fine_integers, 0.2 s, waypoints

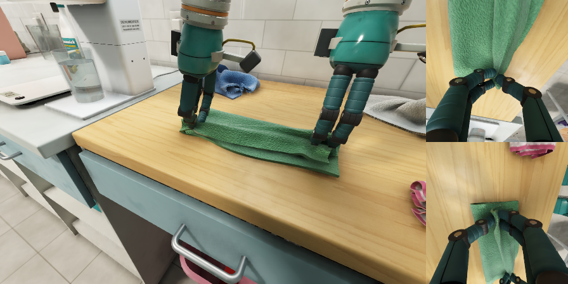R 466 -19 916, -16 0 -99, -99 1 16, 5, tips 0 -12 145, 12 9 147, -12 11 147. L 435 192 907, 1 18 -98, -98 -17 -4, 0, tips 0 5 144, 12 -9 145, -12 -9 146. Base. Head 25 35. Camera 188 37 1060, 74 35 -57, 42 -91 0
46599,-1864,91592,21194,-21510,-1745,542,0,-1223,14524,1151,919,14690,-1152,1140,14750,43476,19164,90705,-22904,19252,1626,0,0,546,14392,1152,-943,14472,-1151,-904,14614,0,0,0,4374,6094

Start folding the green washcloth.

46453,-2154,91536,21719,-21647,-1140,3075,0,-2504,14536,1151,2352,14636,-1151,2347,14599,43560,19297,90493,-22906,19234,1666,0,0,-168,14091,1152,-475,14315,-1151,-267,14294,24,0,0,4370,6094
